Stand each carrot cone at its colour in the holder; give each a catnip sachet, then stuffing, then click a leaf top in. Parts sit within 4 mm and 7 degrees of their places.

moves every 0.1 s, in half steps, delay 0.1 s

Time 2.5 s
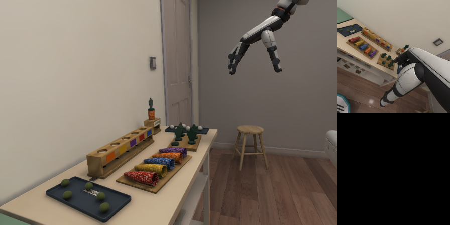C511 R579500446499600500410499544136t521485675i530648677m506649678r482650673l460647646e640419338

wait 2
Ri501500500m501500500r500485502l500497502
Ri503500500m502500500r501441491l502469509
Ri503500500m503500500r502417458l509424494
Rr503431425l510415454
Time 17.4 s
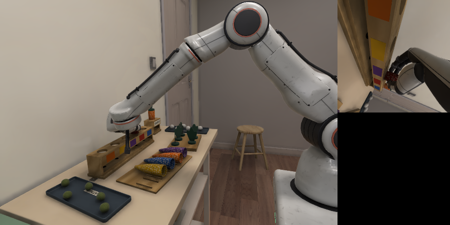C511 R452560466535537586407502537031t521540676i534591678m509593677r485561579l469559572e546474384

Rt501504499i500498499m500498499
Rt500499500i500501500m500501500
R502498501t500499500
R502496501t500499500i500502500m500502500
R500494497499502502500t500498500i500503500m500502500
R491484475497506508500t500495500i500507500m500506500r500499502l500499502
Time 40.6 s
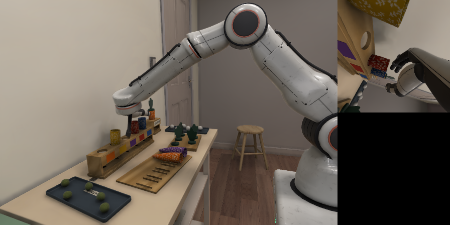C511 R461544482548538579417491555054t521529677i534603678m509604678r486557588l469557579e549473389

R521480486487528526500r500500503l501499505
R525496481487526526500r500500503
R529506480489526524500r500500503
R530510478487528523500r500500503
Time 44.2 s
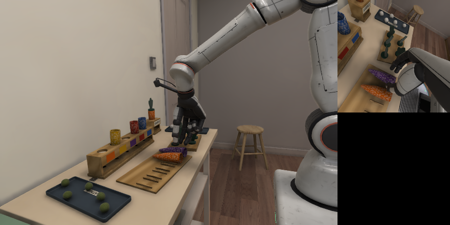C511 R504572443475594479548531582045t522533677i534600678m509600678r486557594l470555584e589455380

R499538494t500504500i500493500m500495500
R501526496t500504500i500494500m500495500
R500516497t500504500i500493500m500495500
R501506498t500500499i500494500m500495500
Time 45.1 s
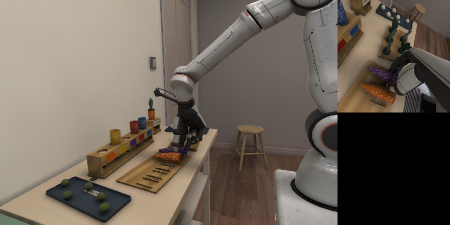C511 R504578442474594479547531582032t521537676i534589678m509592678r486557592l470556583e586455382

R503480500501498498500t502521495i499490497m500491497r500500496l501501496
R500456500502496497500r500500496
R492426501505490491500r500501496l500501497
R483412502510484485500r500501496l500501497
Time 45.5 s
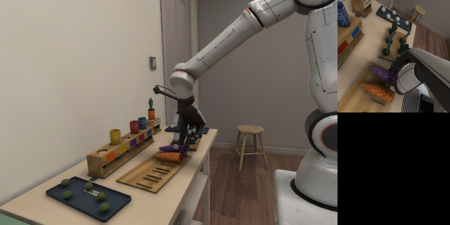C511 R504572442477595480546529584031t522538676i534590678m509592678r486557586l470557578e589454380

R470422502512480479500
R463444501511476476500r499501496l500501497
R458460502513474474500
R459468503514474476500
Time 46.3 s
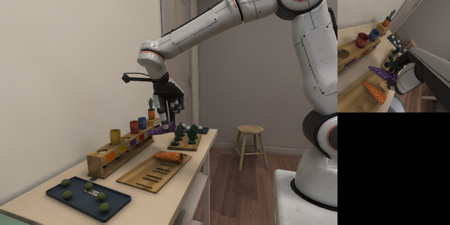C511 R490551444516599497518500598031t522538676i534590678m509592678r486560580l469560572e573458382

R460476499513474477500
R463478501514474476500
R462480500514474476500
R462480500514474476500
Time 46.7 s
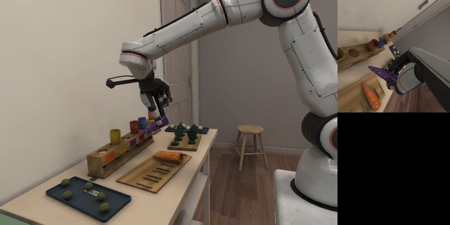C511 R482545445533594512497488599031t522538676i534590678m509592678r486560580l469560572e564462381

R464482500514474476500
R464484500513472477500
R464486500513472477500
R464488500514474476500
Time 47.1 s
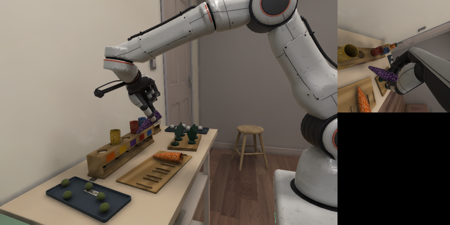C511 R475542446545584529474481595031t522538676i534590678m509592678r486560580l469560572e557466380

R464490500514474476500
R466492498513474477500
R467492500513474477500
R469492501513474477500
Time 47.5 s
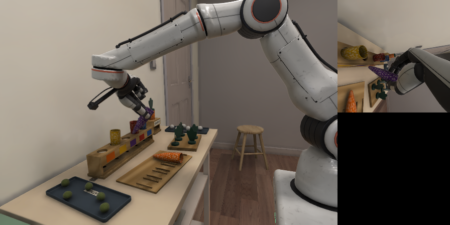C511 R467539446553571546453479586031t522538676i534590678m509592678r486560580l469560572e552469378

R467494500514472476500
R467496500516472477500
R469500501513474477500
R469500501513474477500
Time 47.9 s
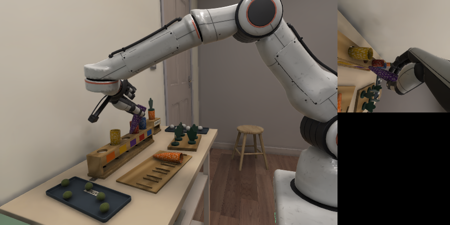C511 R459537447553555564433481572031t522538676i534590678m509592678r486560580l469560572e548472377

R470500502513474477500
R470502502513474477500
R470502502514472476500
R472502500513472477500
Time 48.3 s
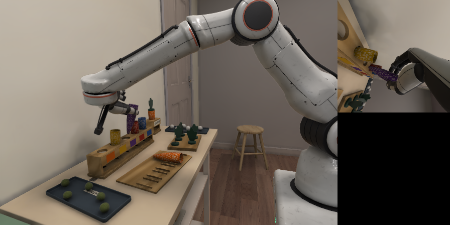C511 R452537448548538579418489556031t522538676i534590678m509592678r486560580l469560572e546473376

R474502500512476479500
R479502501511480483500
R485502503508484486500
R490500503505488491500
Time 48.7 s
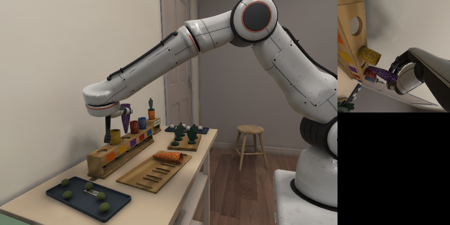C511 R445537449539524589409498541031t522538676i534590678m509592678r486560580l469560572e546474376

hold
R502498501500498500500
R502498501500498500500
hold
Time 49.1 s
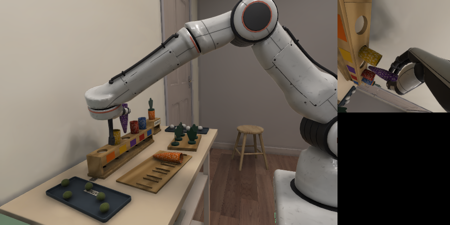C511 R444537449536521591407501537031t522538676i534590678m509592678r486560580l469560572e546473376

hold
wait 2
R504498501
Rt503520495i498489497m499490496r499501499
R503496502
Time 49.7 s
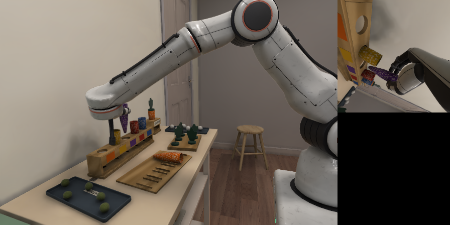C511 R444537449536521591407501536031t522538676i534590678m509592678r486560579l469560572e546473376

hold
hold
hold
R503520500
R504542498500502497500
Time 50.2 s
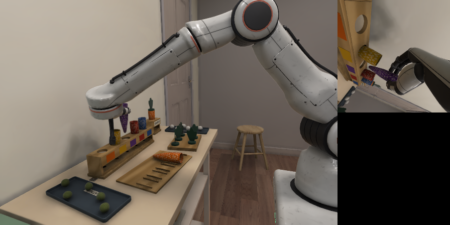C511 R444537449536521591407501537031t523538676i534590678m509592678r485561579l469560572e546473376

R504568498
R503576500
R503574500
R502556501
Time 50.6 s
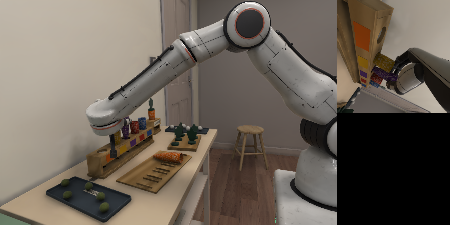C511 R445552449537521591407502538031t523538676i534590678m509592678r485561579l469560572e540479376

R503540500
R503526500
R503512500t501520495
hold
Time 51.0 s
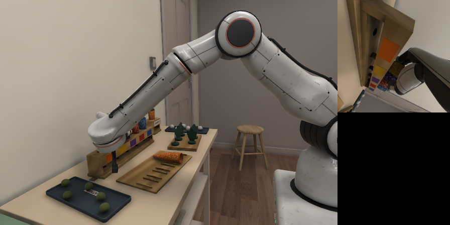C511 R445560449537521591407502538031t523538676i534590678m509592678r485561579l469560572e537482376

hold
R502498501t501515497i499492498m500493498
R502500501t500505499i500497499m500498499
R502498501t500499500i500501500m500501500
Rt500499500i500502500m500501500
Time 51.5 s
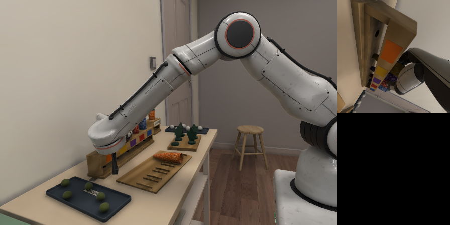C511 R445561449537521591407502537034t522536677i534591678m509593678r485561579l469560572e537482376

R503496502t500499500i500502500m500502500
R503490502499500502500t500498500i500502500m500502500
R502464501497506508500t500495500i500507500m500506500r500499502l500499502
R503436500493512515500t500491500i500513500m500510500
R506420499491518521500t500494500r500497509l501497507
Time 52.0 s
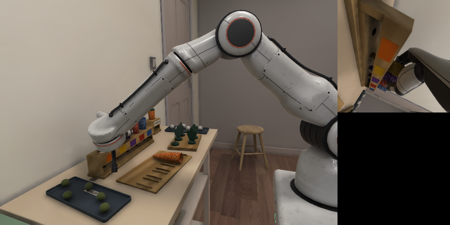C511 R445556449539523589408499540043t522532677i534596678m509598678r485560580l468559573e539479376

R511420499490522525500i499506500r500498506l502496506
R517438498490524528500l501498507
R524458496490524528500r501498504l500501504
R529482492490524525500r500498504l500501504
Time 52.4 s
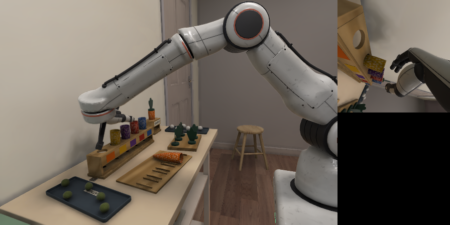C511 R448542448546539580418486555056t522528677i533605678m509604678r486558587l469556581e543476376

R533496490490524525500r500499504
R536508490490524525500r500500503
R539514490490524528500r500501502l501499501
R540516488489524527500r500501502
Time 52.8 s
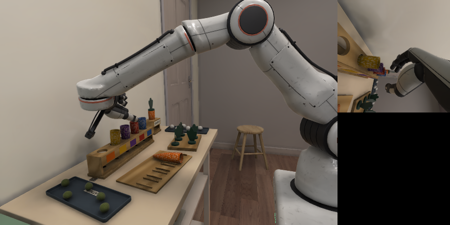C511 R455543445550554567432476570056t522528677i533605678m509604678r486556592l469556584e545474376

R540514488489524527500t499501500
R541516489489524527500
R541516489490524525500
R541516489490524525500
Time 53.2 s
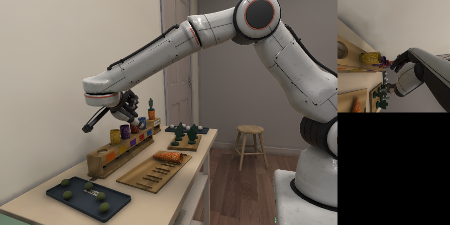C511 R463548442548570554452469582055t521528677i533605678m509604678r486557594l470556584e549471376

R541514489489524527500
R541514489487524526500
R543516491487524526500
R541516489489524527500
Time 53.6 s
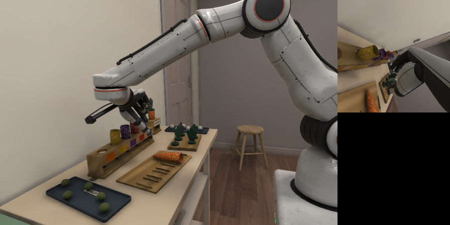C511 R471552438541582540474469591055t521529677i533605678m509604678r486557594l470556584e555467376

R541516489489524527500
R543516488489522524500
R544518489487524526500
R544516489489524527500
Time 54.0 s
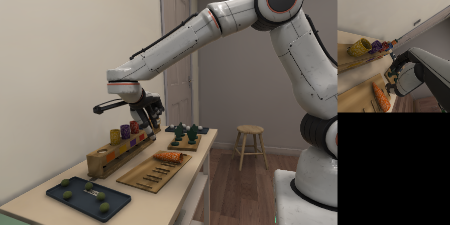C511 R479557435528592526496474596055t521529677i533605678m509604678r486557594l470556584e563462377

R544516489489524527500
R546518488489522527500
R544518489489522524500
R544518489489524524500
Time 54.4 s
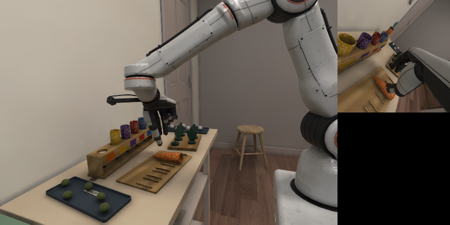C511 R487561432512598515518483597055t521529677i533605678m509604678r486557594l470556584e573458377

R543518488489524527500
R541516487490520525500
R536514490492518519500
R526510493493514512500
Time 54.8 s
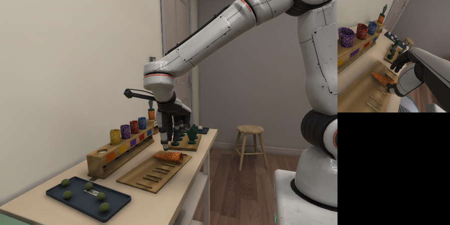C511 R495566428494600507536496593055t521529677i533605678m509604678r486557594l470556584e583455376

R518506494495508509500
R510502497496504505500
hold
hold
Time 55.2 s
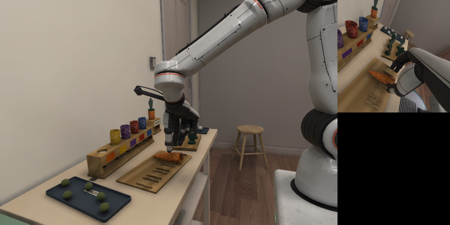C511 R498567427488599504542501591055t521529677i533605678m509604678r486557594l470556584e586455376

hold
hold
hold
R500500500
hold
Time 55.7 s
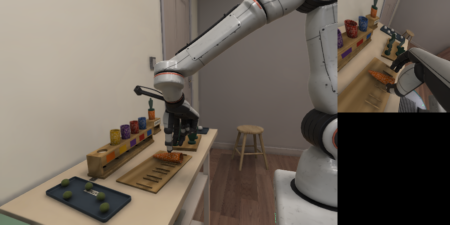C511 R498567427489599504541501591055t521529677i533605678m509604678r486557594l470556584e586455376

hold
hold
R503520500502500501500t500505500i500494500m500495500
R504540498502502501500
R504548498t500505500i500494500m500495500
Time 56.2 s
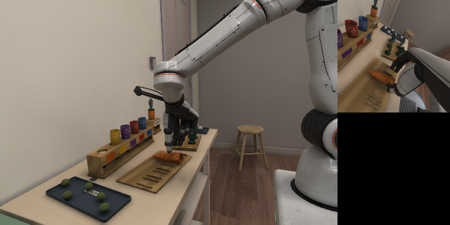C511 R498570427489599504542501591049t521531677i533602678m509602678r486557594l470556584e584455376

R502538501t500504500i500494500m500495500
R503526500t500504500i500494500m500495500
R503514500t500504500i500493500m500495500
R503506500t500505500i500493500m500495500
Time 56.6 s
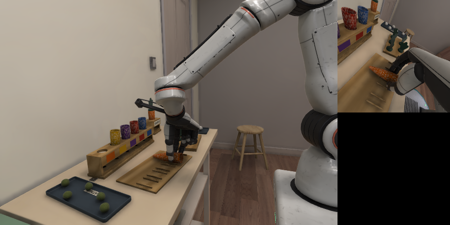C511 R498578427489599505542501591037t521536677i533594678m509595678r486557594l470556584e580456377

Rt500500499i500499500m500495500
Rt500504499i500496499m500498499
Rt501512497i499493498m500496498r500501497l500500497
Rt502520496i499490497m500493497r500500496l501500496
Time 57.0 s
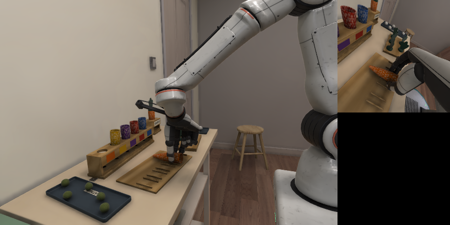C511 R498578427488599505542500591034t521536676i534592679m509593678r486557594l470556584e580456377

R500496500t502521495i498489497m500492497r500500496l501501496
R500480500501496496500t502521495i498488497m500491497r500500496l501501496
R497458500503490490500r500500496
R493430499506484482500r500501496l501501497
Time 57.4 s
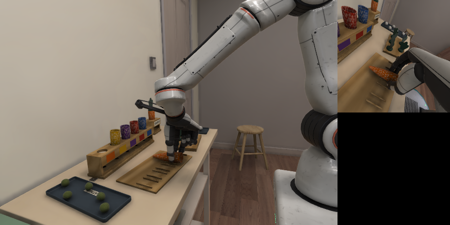C511 R498575427491599505540499592032t521538676i533591679m509592678r486557588l470557579e581456376

R490410500511480476500m499491497r500501496l500501497
R486406499511478473500
R480416497511476473500r499501496l500501497
R474432495512476471500
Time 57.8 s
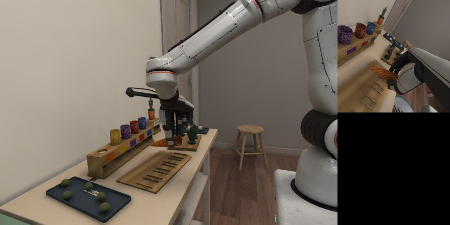C511 R496557427507599512524487596032t521538676i533591679m509592678r486558584l470558575e583455375

R469442494512478471500
R462454493512476471500r500502498l500501498
R459468491511476473500
R453480488511476473500
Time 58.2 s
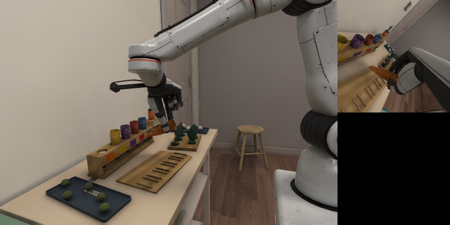C511 R490545426524594523503475597032t521538677i533591679m509592678r486559580l469559573e575457374

R449488488511476473500r499502499
R446492488512476471500
R446496488512476471500
R447498486511476473500
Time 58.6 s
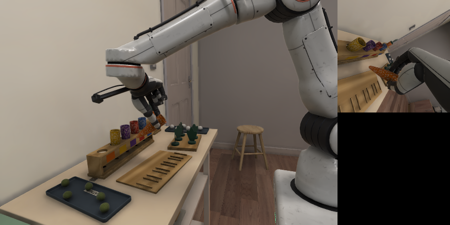C511 R479542424538585537480469593032t521538677i533591679m509592678r485561579l469559572e562463372

R450496486510476475500
R450496486510476475500
R450496486510476475500
R449496488511476476500
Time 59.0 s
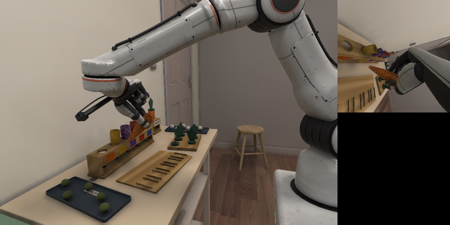C511 R468541421547572550457469585032t521538677i533591679m509592678r485561579l469559572e553468369

R449496488513476474500
R452496487511476473500
R452496487510476475500
R453496486510476475500
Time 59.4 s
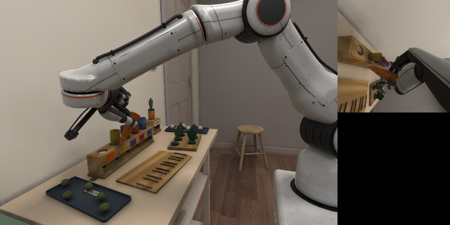C511 R456540419551557565437473573032t521538677i533591679m509592678r485561579l469559572e545474366

R454496487510474475500
R452496487511474473500
R453496488511476476500
R453498488510476475500
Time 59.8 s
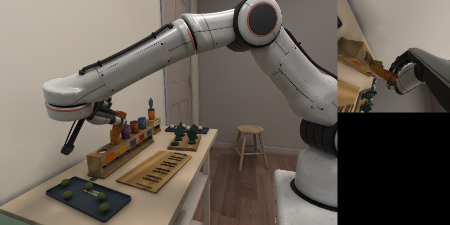C511 R445539417548541578420483558032t521538677i533591679m509592678r485561579l469559572e539480364

R456496488510476475500
R460496489510478477500
R466496491508480481500
R474494495507484485500
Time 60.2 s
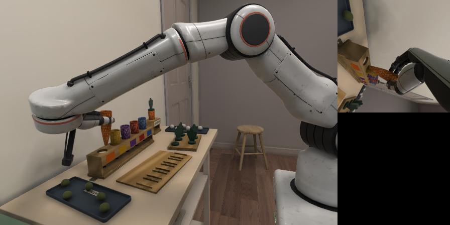C511 R435537415541526588410495543032t521538677i533591679m509592678r485561579l469559572e536483362

R484496498503488490500
R493498499501494496500
hold
hold
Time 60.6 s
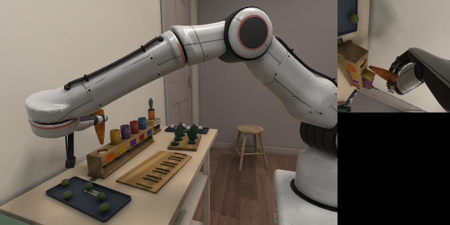C511 R431537414536521591407501537032t521538677i533591679m509592678r485561579l469559572e536484362

R504498501
R504502501
R503518500
R502540501497500500500
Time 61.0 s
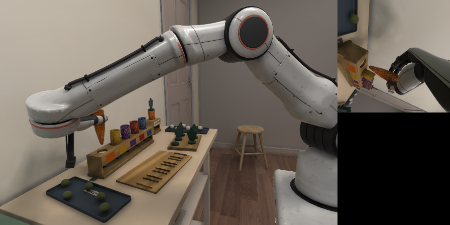C511 R431537414536521591407500537032t521538677i533591679m509592678r485561579l469559572e536484362

R502564501
R502576501
R503572500
R503556500
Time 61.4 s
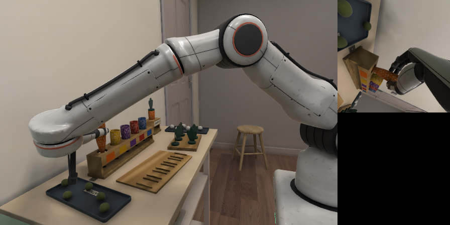C511 R431552414536522590407501537032t521538677i533591679m509592678r485561579l469559572e532489361

R503540500
R502526501
R502512501
hold
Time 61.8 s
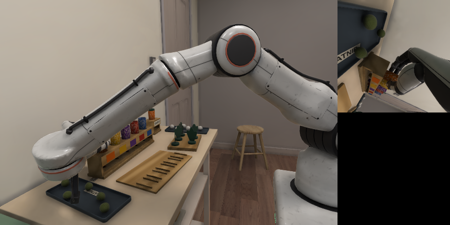C511 R431560414536522591407501537032t521538677i533591679m509592678r485561579l469559572e530492361

hold
hold
Rt501510498i499494499m500496499
Rt501500500i500499500m500499500
Rt500499500i500501500m500501500
